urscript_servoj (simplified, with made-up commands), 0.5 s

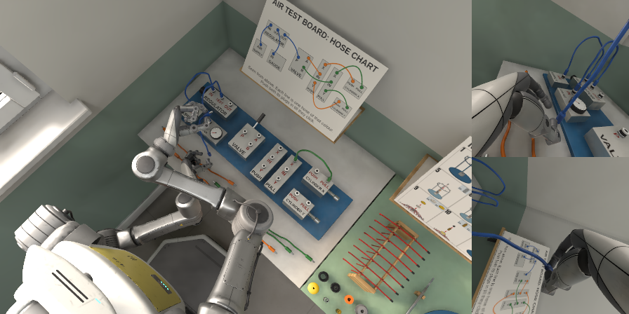R joints 63 -3 -73 98 -32 -105 8, 572 157 1147, 81 -55 -21, 59 77 26, 0, tips 18 41 122, 19 64 124, 7 48 67, -11 47 60. L joints -9 5 -34 99 -64 -71 151, 522 204 783, 84 -6 -54, -7 -100 0, 11, tips 17 -32 123, 18 -71 124, 6 -47 80, -11 -43 71. Torso joints 756. Base. Camera 329 -218 2036, 20 24 -95, 61 -79 -7
right: servoj([1.0939, -0.0493, -1.2696, 1.7171, -0.5664, -1.8283, 0.1328])
right: rq_move(255)
right: set_thumb([0.018, 0.041, 0.122])
right: set_index([0.019, 0.064, 0.124])
right: set_middle([0.007, 0.048, 0.067])
right: set_ring([-0.011, 0.047, 0.060])
left: servoj([-0.1588, 0.0859, -0.5866, 1.7230, -1.1148, -1.2314, 2.6357])
left: rq_move(228)
left: set_thumb([0.017, -0.032, 0.123])
left: set_index([0.018, -0.071, 0.124])
left: set_middle([0.006, -0.047, 0.080])
left: set_ring([-0.011, -0.043, 0.071])
set_torso([0.756])
set_base([0.000, 0.000, 0.0000])

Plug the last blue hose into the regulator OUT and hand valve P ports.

right: set_thumb([0.019, 0.054, 0.117])
right: set_index([0.021, 0.052, 0.119])
right: set_middle([0.008, 0.049, 0.067])
left: servoj([-0.1136, 0.0938, -0.5890, 1.6487, -1.1442, -1.2058, 2.7354])
left: rq_move(229)
left: set_thumb([0.016, -0.032, 0.123])
set_base([0.000, 0.000, -0.0002])
